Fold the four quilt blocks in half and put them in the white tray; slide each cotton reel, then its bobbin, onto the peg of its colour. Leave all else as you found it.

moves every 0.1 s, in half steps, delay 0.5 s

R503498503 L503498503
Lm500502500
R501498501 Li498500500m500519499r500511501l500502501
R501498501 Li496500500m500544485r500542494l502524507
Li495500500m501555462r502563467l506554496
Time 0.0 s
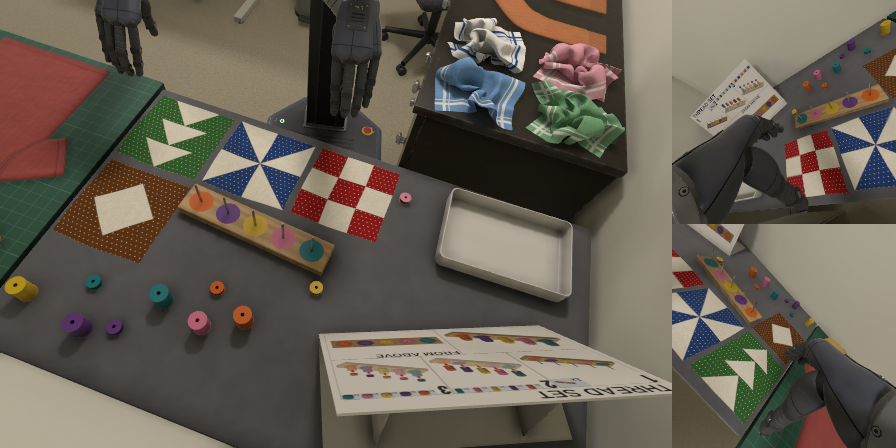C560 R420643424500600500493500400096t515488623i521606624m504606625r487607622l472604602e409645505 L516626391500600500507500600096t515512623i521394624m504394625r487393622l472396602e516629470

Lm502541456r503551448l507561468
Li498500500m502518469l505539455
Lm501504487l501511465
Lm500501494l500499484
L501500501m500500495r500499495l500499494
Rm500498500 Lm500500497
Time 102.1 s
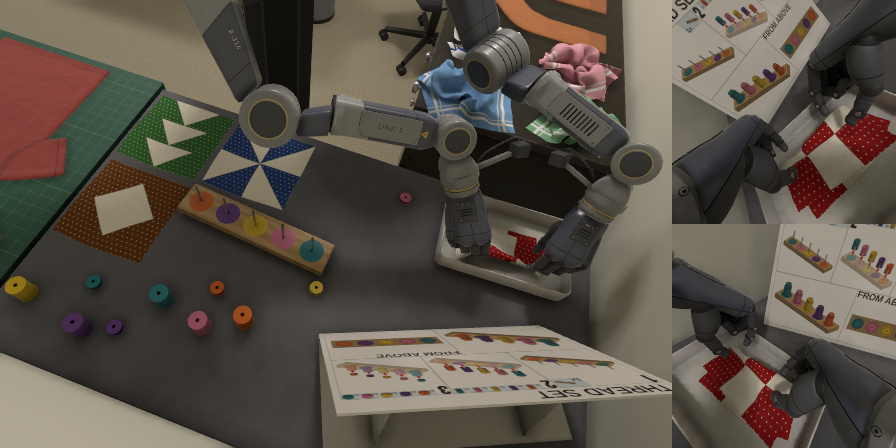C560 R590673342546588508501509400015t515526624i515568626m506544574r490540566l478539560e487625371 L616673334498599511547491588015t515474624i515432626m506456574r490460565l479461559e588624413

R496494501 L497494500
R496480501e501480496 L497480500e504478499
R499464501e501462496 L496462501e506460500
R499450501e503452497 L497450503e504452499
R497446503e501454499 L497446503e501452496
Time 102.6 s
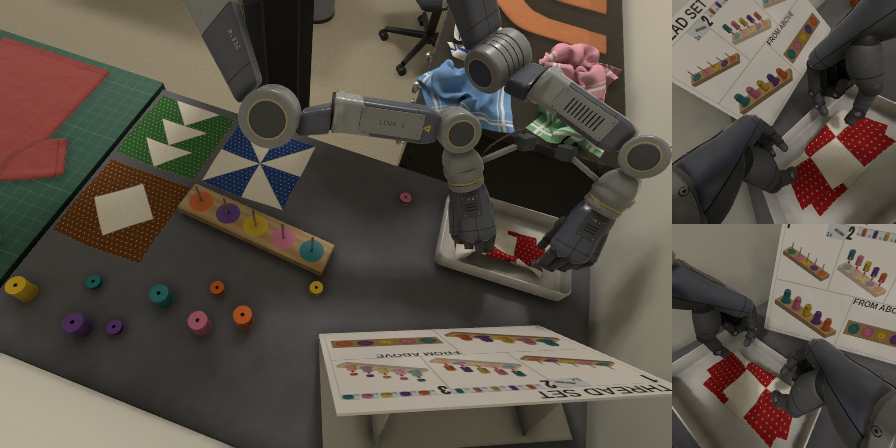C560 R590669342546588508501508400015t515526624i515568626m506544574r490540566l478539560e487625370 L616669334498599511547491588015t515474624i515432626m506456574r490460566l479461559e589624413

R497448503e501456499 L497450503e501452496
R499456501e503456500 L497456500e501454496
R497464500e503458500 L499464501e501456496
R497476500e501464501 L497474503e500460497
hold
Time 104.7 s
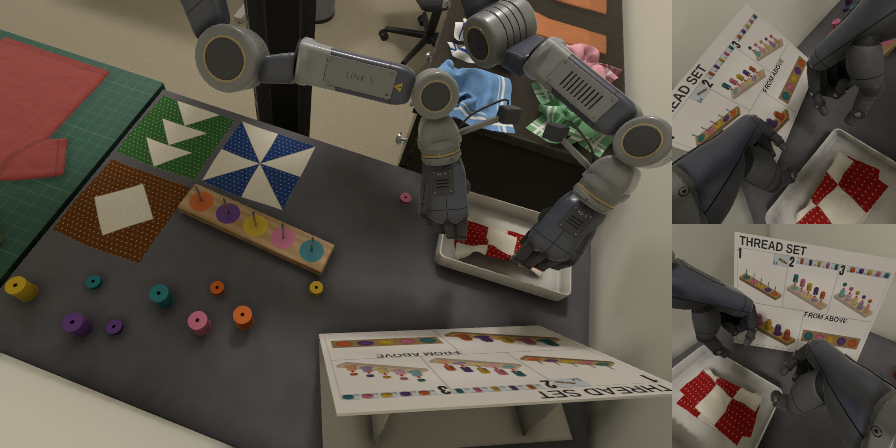C560 R568652338547588500484508402015t515526624i515568626m506544574r490540566l478539560e471607383 L592651326500599511562491578015t515474624i515432626m506456574r490460566l479461559e580607409

B485502468
B492500484
hold
hold
hold
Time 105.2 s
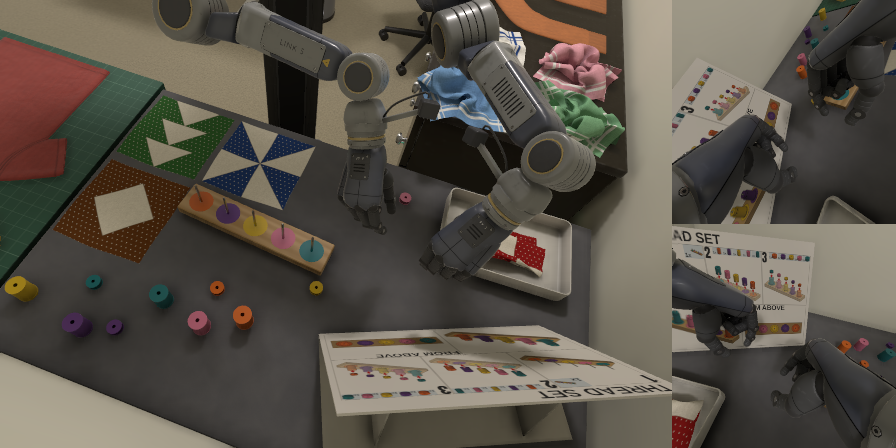C560 R535652340545588489460508409015t515526624i515568626m506544574r490540566l478539560e453607407 L556651322503599511579491561015t515474624i515432626m506456574r490460566l479461559e564606405

hold
hold
hold
hold
hold
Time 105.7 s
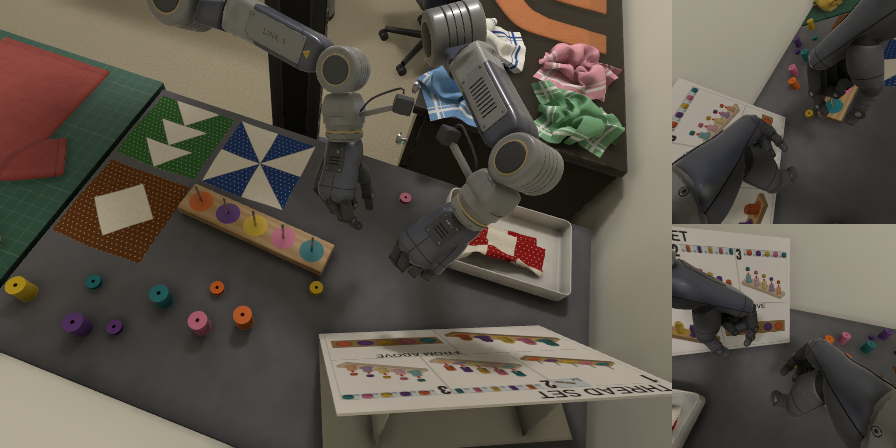C560 R528652341544588486455509411015t515526624i515568626m506544574r490540566l478539560e449607413 L547652322503599511583491556015t515474624i515432626m506456574r490460566l479461559e560606404

hold
R494498503t500499500i500501500 L496498504t500501500i500499500
R479498510499498501500t500491500i500509500 L487498516499494501500t500509500i500491500
R459498519499496501500t500490500i500510500 L476498530497488500500t500517500i500483500
R438500526497494503500 L463498543496484501500t500521500i500479500
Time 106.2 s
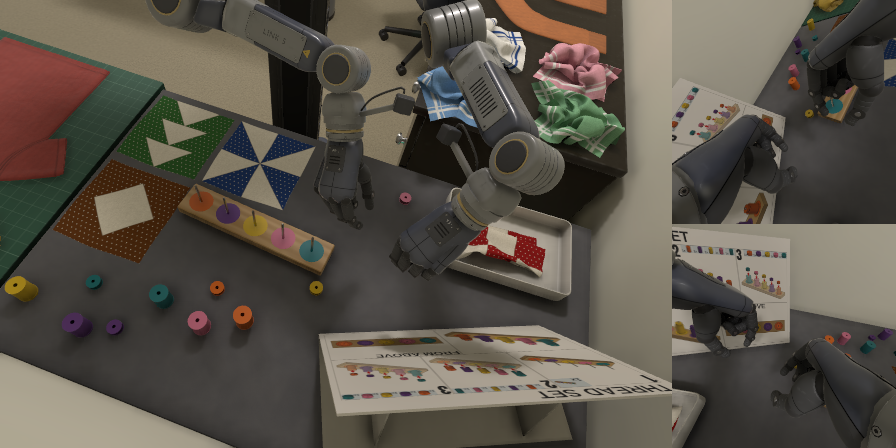C560 R528652341544588486455508411015t515526624i515568626m506544574r490540566l478539560e449607413 L547651323503599511583491556015t515474624i515432626m506456574r490460566l479461559e560606404

R424500532496492504500 L452498551494480503500
R421500534497492503500 L449500554496478504500
R424502534497494503500e437534547 L451502555497478503500
R427504537496494504500e441532551 L452502554496480501500
R428504539497494503500 L454504553496482501500
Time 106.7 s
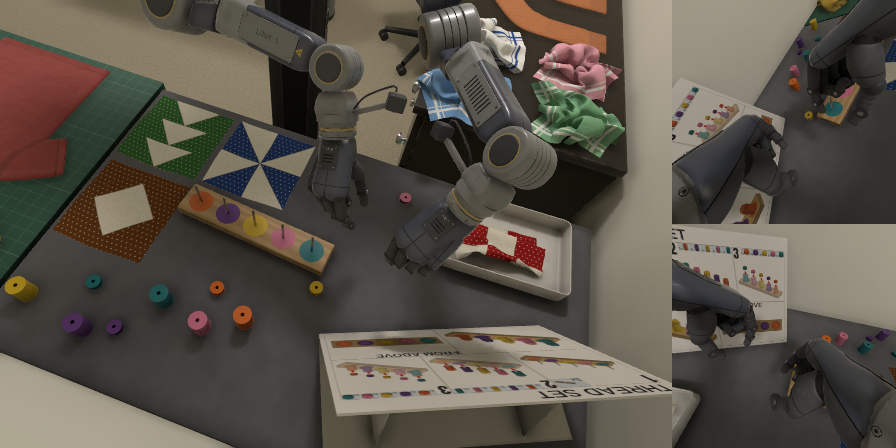C560 R524652343544589486456508410025t515520624i515575626m506544574r490540566l478539560e445610415 L545652325502599510580492559027t515482625i515424626m506456574r490460566l479461559e559611408

R428504539499494504500 L454504553497482503500
R429504537499494504500 L452504554499484501500
R432504540499496504500 L452504554497484500500
R434506541499496504500 L454506553497484500500
R435506540 L455506551499486499500
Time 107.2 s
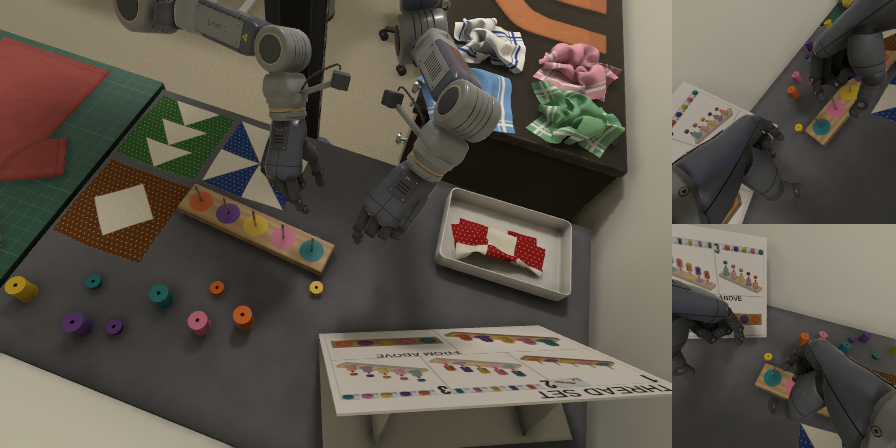C560 R501653353542590486462503407030t515516624i515578626m506544574r490540566l478539560e425622431 L531652340498600505566498575050t515497624i515409626m506456574r490460566l479461559e551626430

R437506541500498503500 L455506551500488500500
R438508546 L454510555500488500500
R439508553501500504500 L451512558499488499500
R441510563 L449514563500488497500
R441516574501500504500e610466608 L448518564500488497500
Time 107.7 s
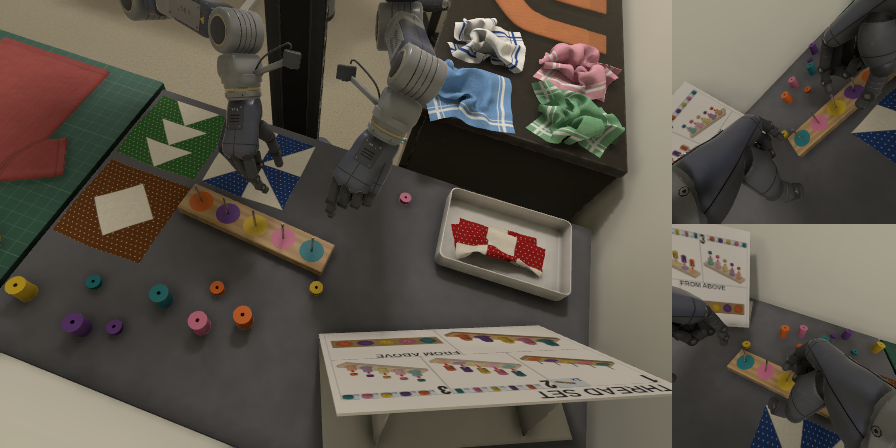C560 R484654362539591486466500406030t515516624i515578626m506544574r490540566l478539560e421629450 L519654353497600502554500584050t515497624i515409626m506456574r490460566l479461559e545631443

R442522581501500507500e581456594 L447522563500490497500
R444524582501500507500 L447526563500490497500
R448526578503500506500 L451532558500490497500
R457528570 L458534551499492499500
R465528555501498504500 L468538541500494500500
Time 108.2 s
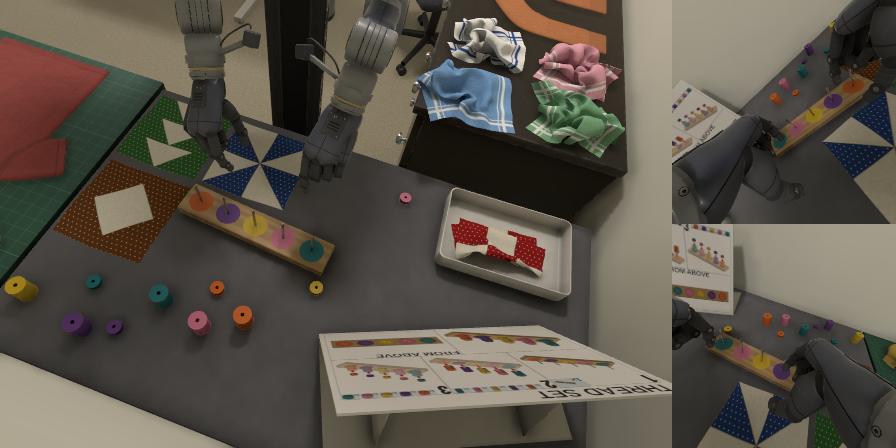C560 R468656375538592487467500406030t515516624i515578626m506544574r490540566l478539560e443631482 L506657368498600501544500590050t515497624i515409626m506456574r490460566l479461559e540632459

R473530541 L476542530501496499500
R482534524501500501500 L486552517
R489536511 L494560506
R494532503 L499556501
R497522500 L500544500
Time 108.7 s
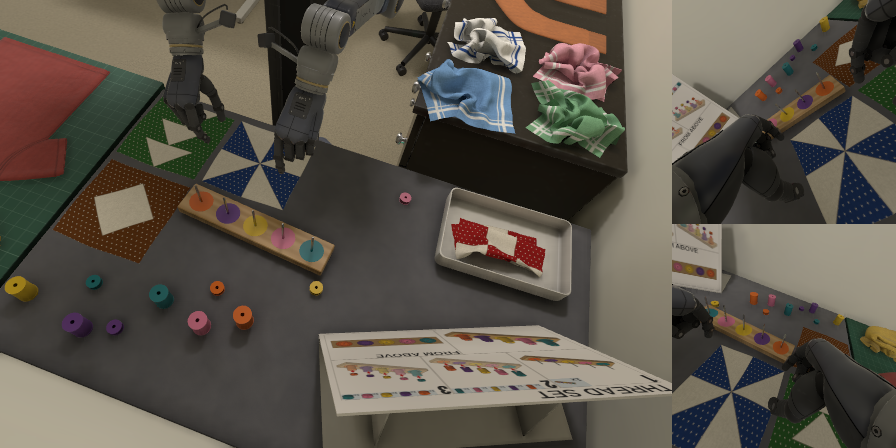C560 R453662396534593488467500406030t515516624i515578626m506544574r490540566l478539560e458619503 L493664383500600501535499594050t515497624i515409626m506456574r490460566l479461559e540631473

R500512500 L500524500
hold
hold
R500498503
hold
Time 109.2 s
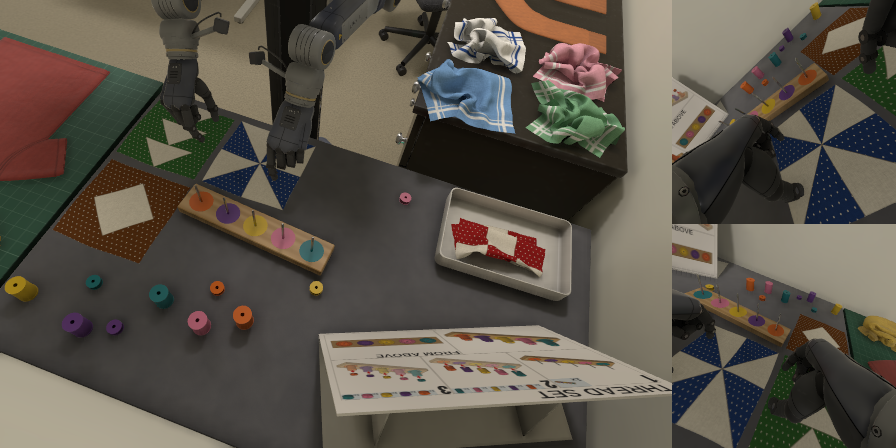C560 R449671402533594489467500406030t515516624i515578626m506544574r490540566l478539560e457616508 L490678388501600501534498594050t515497624i515409626m506456574r490460566l479461559e540630477

hold
R501500501 L501500501
R503500500
L501500501
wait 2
L501504501
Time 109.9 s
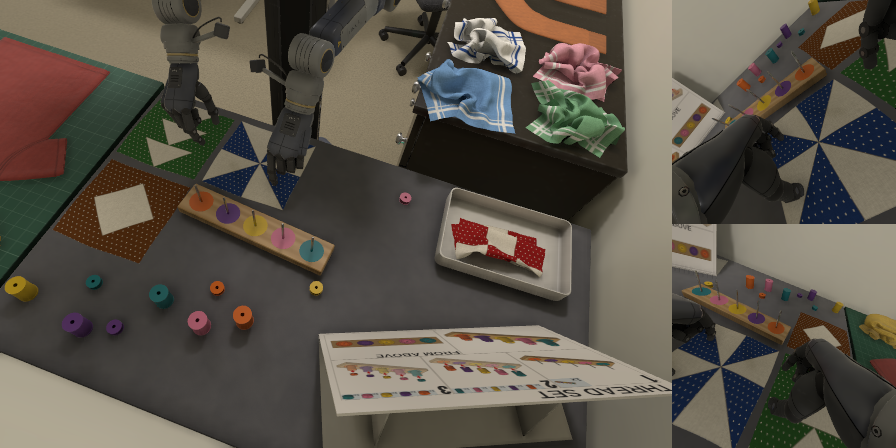C560 R448673402533594489467500406030t515516624i515578626m506544574r490540566l478539560e457616508 L490681387501600501534499594050t515497624i515409626m506456574r490460566l479461559e540630477

L500508500
L500510500
L500508500499500501500
hold
hold
Li500499500
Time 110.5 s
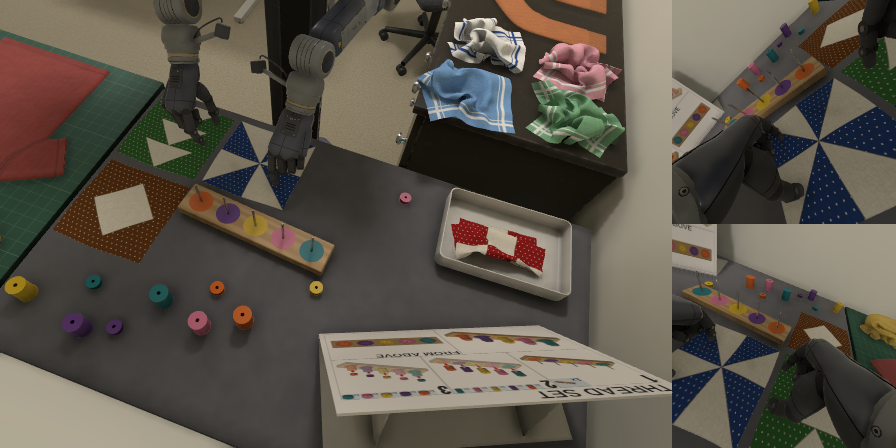C560 R449673402533594489467500406030t515516624i515578626m506544574r490540566l478539560e457616508 L490682387501600501534498594050t515497624i515409626m506456574r490460566l479461559e540630478

hold
Lt500496500i500503500
Lt500488500i500511500
hold
Lt500493500i500507500
Lt501489499i501512499m500500499r500500499l500499499
Lt501476497i502525497m500500497r500500497l501499498
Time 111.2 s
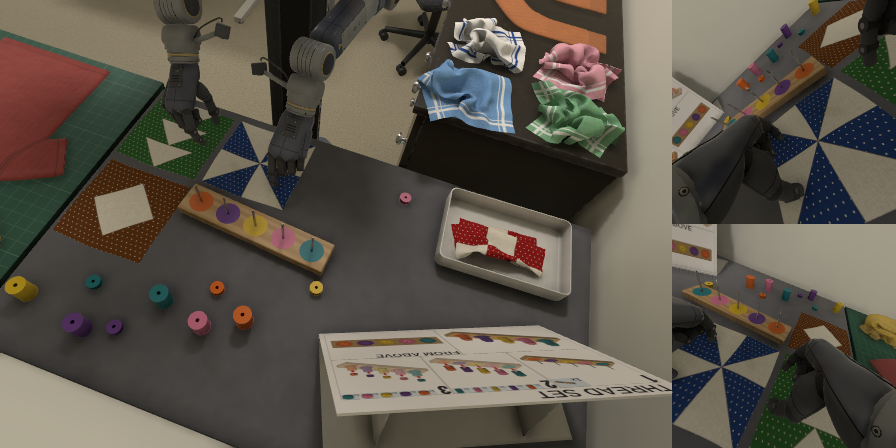C560 R449673402533594489467500406030t515516624i515578626m506544574r490540566l478539560e457616508 L490683387500600500534500594050t515497624i515410626m506456574r490460566l479461559e540629478

Lt502466493i503534493l501500497
Lt502470492i503531492m500500497r500500497l501500497
Lt501485496i502515496m500500497r500500497
Lt498525505i497475505m500500502r500500502l500500502
Lt498530505i497470505m500501504r500500502l500501503
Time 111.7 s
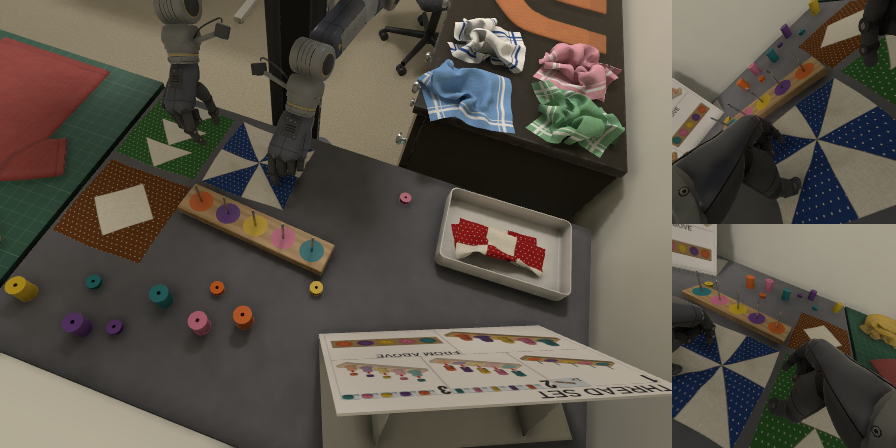C560 R449673402533594489467500406030t515516624i515578626m506544574r490540566l478539560e457616508 L490683387500600500534500594034t515486624i515419625m506456574r490460565l479461559e540629478

Lt498530504i497471504
L500500500500500500500t500520501i499479501m500500502r500500502l500500502
Lt500508499i499484500
L500502497t501496500i500489500
Lt500492500i500495500r500500501
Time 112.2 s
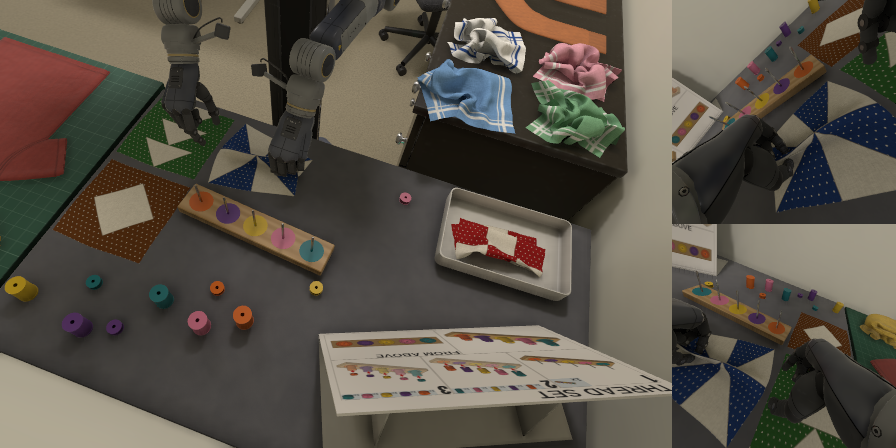C560 R449673402533594489467500406030t515516624i515578626m506544574r490540566l478539560e457616508 L490683387500600501534499594007t516468622i517438623m506456571r490460563l479461557e540629478

Lt500492500i500498500
Li499500500
Lt500496500i500503500
Lt500496500i500504500
Li500506500
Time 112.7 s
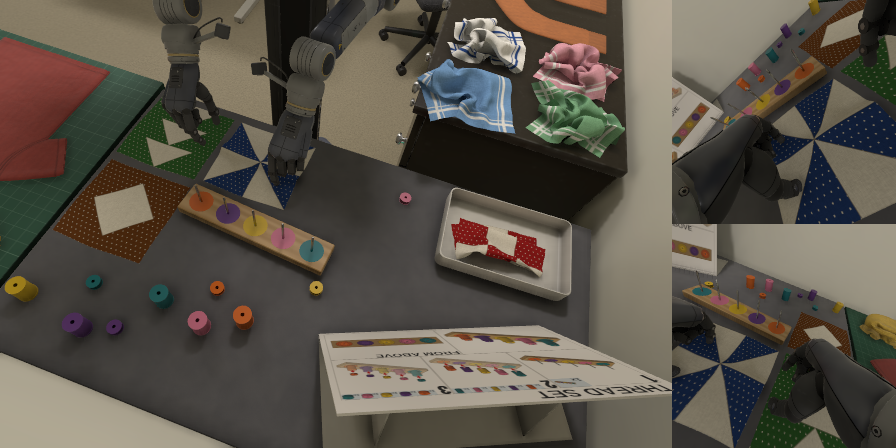C560 R449673402533594489467500406030t515516624i515578626m506544574r490540566l478539560e457616508 L490683387500600500534500594040t515490624i515414625m506457574r490460565l479461559e540629478

L500504500501500499500i500507500
L500506500t501496500i501507500
Li501507500
Li501507500
L501506504i501508500
hold
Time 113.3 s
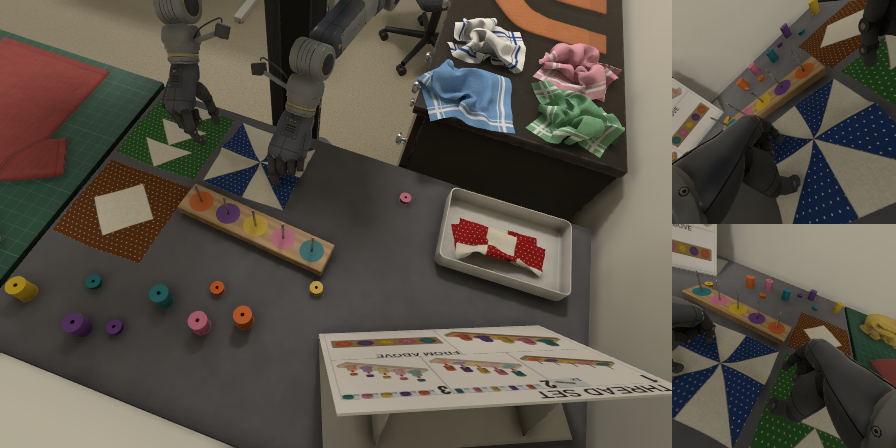C560 R449673402533594489467500406030t515516624i515578626m506544574r490540566l478539560e457616508 L490683387500600501534500594034t515485624i514416625m506457574r490460566l479461560e540630477

Li500508499
Lt500498499i501508499
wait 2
Lt500501500
Li500503500
hold
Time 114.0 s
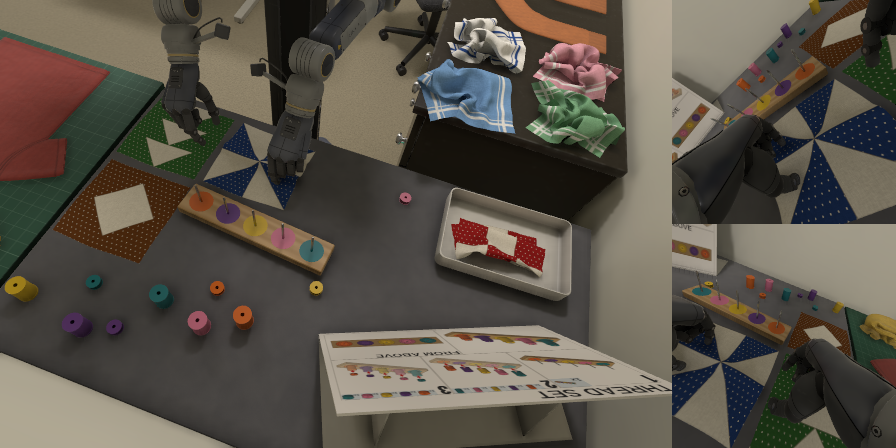C560 R449673402533594489467500406030t515516624i515578626m506544574r490540566l478539560e457616508 L490683386500600500534500594029t515484625i515422625m506457574r490460566l479461560e540630477

Lt500501501i500502501
hold
Lt500501500i501501500
hold
Li501500500
hold
Li500499500
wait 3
Li500499501
hold
Li500498501
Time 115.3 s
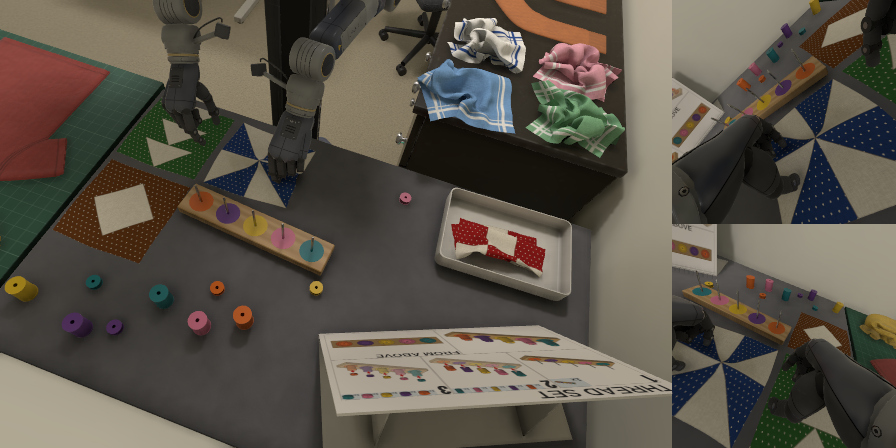C560 R449673402533594489467500406030t515516624i515578626m506544574r490540566l478539560e457616508 L490683386500600500534500594029t515484624i515424626m507457574r490460566l479461560e540630477

hold
hold
Li500497500
hold
hold
hold
Li500497500
hold
Li500496500
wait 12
Li500496501
hold
hold
hold
hold
Li500495500
hold
hold
hold
hold
hold
hold
hold
L499504501
hold
hold
hold
hold
L500502500
hold
hold
hold
Li499496501
hold
hold
hold
hold
Li500495500
hold
hold
hold
